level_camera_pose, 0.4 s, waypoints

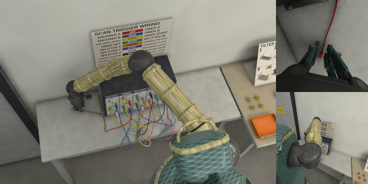R -306 1685 841, -1 100 0, -23 0 -97, 24. Base. Camera 1729, 3 87 49, 100 -3 0
R423921460499600500477500403024 B500500500

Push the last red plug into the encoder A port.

R423928460499600500477500403024
